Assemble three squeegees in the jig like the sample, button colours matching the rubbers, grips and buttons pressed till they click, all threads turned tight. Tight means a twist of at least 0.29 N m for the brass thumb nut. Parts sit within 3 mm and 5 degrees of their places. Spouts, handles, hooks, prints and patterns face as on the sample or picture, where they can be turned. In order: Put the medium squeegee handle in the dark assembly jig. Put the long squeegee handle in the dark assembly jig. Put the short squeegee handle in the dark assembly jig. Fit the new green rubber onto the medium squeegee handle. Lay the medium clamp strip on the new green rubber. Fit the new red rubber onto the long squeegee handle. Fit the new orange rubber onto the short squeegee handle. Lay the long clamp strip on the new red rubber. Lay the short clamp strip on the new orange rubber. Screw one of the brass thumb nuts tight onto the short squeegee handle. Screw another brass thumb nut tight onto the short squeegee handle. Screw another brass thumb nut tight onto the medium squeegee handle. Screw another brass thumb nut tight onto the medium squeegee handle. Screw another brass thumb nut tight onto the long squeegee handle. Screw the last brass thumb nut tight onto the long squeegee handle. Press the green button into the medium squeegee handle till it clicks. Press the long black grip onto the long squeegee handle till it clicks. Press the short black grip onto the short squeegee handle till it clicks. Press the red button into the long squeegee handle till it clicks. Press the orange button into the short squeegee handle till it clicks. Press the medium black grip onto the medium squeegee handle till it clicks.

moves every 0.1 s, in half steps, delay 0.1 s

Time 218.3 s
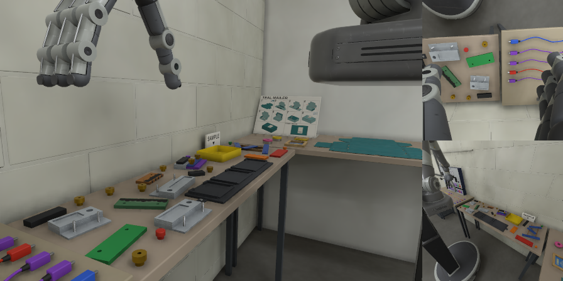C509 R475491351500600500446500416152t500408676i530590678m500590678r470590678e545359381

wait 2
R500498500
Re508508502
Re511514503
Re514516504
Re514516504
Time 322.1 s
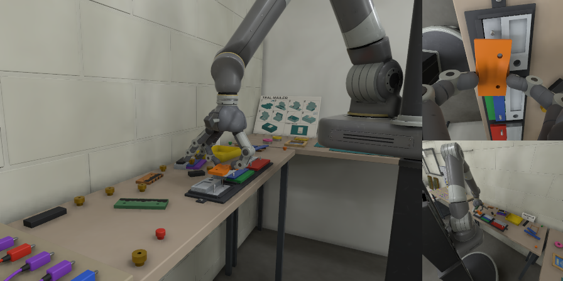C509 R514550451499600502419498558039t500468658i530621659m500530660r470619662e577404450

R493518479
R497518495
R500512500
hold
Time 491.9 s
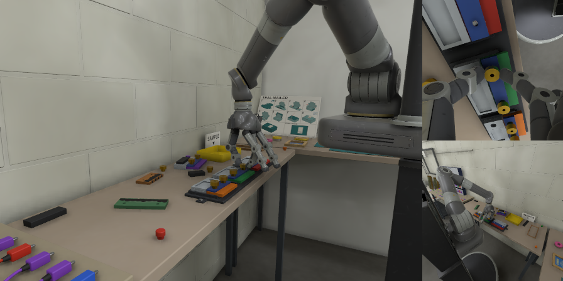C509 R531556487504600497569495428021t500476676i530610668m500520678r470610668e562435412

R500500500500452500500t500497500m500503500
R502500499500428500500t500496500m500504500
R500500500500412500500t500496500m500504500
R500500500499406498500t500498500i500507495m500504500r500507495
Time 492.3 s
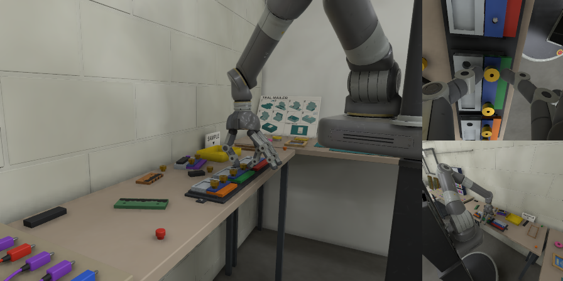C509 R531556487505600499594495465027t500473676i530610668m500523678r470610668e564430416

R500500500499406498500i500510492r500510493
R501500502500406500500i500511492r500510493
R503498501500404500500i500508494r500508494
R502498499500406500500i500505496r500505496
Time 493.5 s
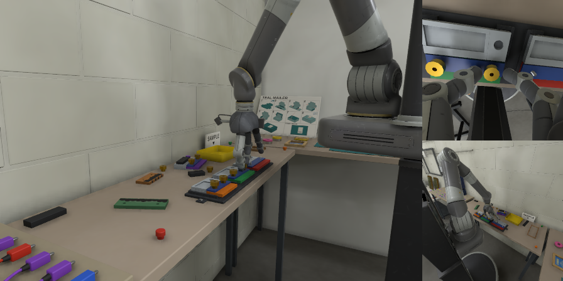C509 R531556487502600505538494592031t500472676i530623659m500526678r470625657e572410438

hold
Rt500504500i500502498m500496500
Rt500511500m500489500
Rt500507498i500501499m500489497r500498502
Rt500499500i500503497m500497500r500501500
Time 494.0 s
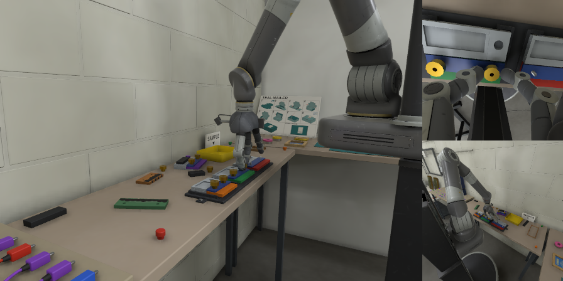C509 R531556487502600505538494592021t500477676i530622660m500521678r470624657e572410438

Rt500507498i500502498m500488496r500499501
Rt500519493i500499501m500473488r500495504
Rt500529487i500495504m500460478r500492507
Rt500528487i500492506m500459477r500492506
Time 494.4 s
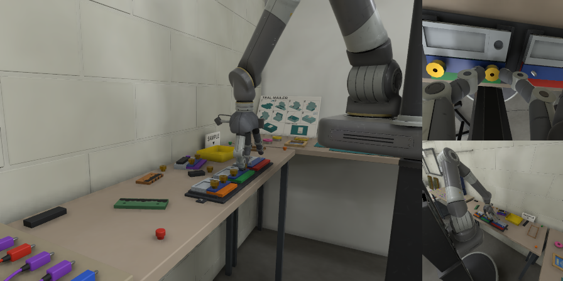C509 R531556487502600505538494592017t500478675i530620661m500518678r470619662e572410438

Rt500528487i500492506r500494505
Ri500492506m500459477r500494504
Ri500492505r500493505
Rr500494504
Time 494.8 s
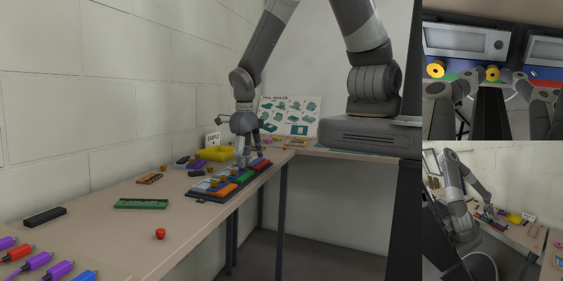C509 R531556487502600505538494592016t500479675i530611668m500518678r470611668e572410438

hold
Ri500495503
R500500500500508500500i500494503r500498501
R499500498500516500500e496510484
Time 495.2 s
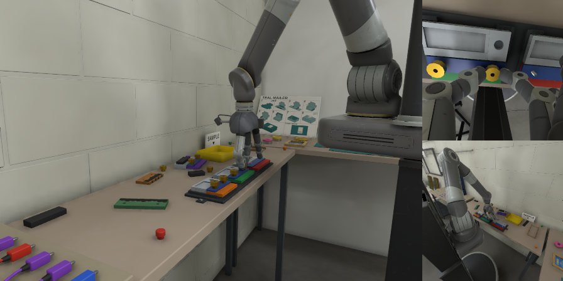C509 R531556487502600505539494592016t500479675i530604672m500518678r470606672e572410438

R499500498500528500500i500496502r500498501
R500500500500542500500i500496502r500498501
R501500502500556500500
R500500500500564500500i500497501r500498501
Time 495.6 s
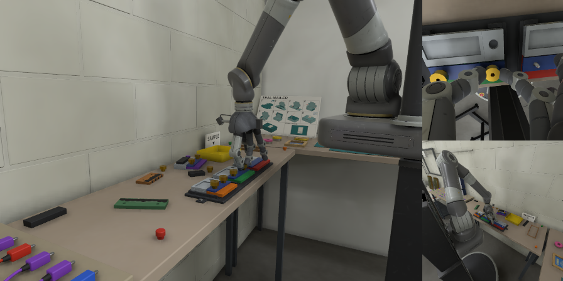C509 R531556487504600504562494578016t500479675i530598675m500518678r470603673e571413433

R500500500500556500500
R500500500500540500500i500498500r500498501
R500500500500526500500
R500500500500516500500
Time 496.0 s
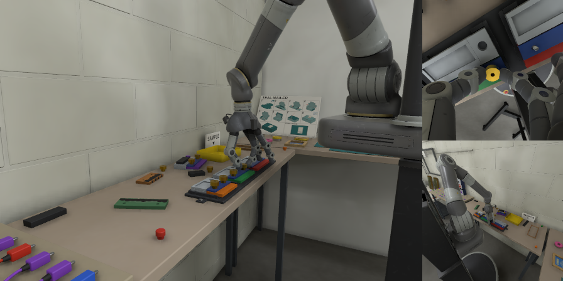C509 R531556487505600503585494553016t500479675i530595676m500518678r470602674e569418428

Rr500498501
hold
R500500500500502500500
hold
hold
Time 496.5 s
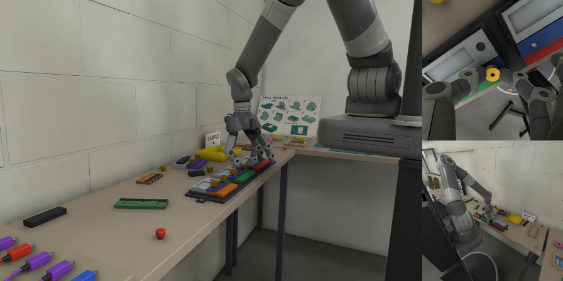C509 R531556487505600503588494547016t500479675i530594676m500518678r470600675e568418427

R501500502500508500500
R501500502500518500500
R500500500501532502500
R500500500501548502500
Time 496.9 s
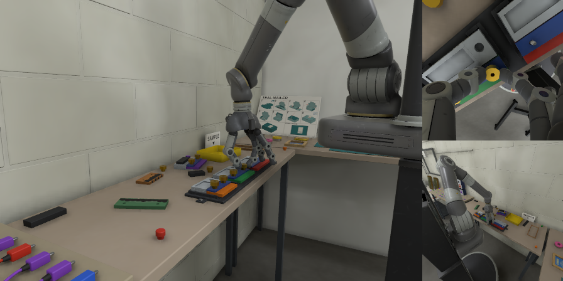C509 R531556487506600502592494539016t500479675i530594676m500518678r470600675e568419426

R501500502500574500500
R501500502500592500500
R500500500500574500500
R502500499500548500500
